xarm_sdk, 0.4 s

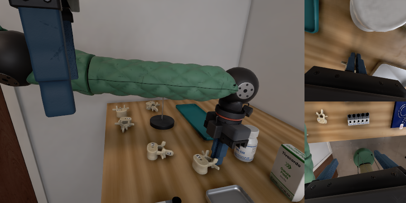R 637 76 289, 0 0 -100, 0 -100 0, 110. L 969 162 22, -9 0 -100, -4 -100 0, 6. Camera 659 -124 337, 34 87 -37, 93 -36 2
right.set_servo_cartesian([637.0, 75.7, 288.7, 179.9, 0.1, 0.0])
right.set_gripper_position(850)
left.set_servo_cartesian([968.9, 162.3, 21.7, 179.9, 4.9, -2.5])
left.set_gripper_position(46)

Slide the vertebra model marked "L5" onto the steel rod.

right.set_servo_cartesian([636.9, 75.9, 288.9, 179.9, 0.1, 0.0])
left.set_servo_cartesian([966.5, 175.5, 68.4, 180.0, 4.9, -5.3])
left.set_gripper_position(0)
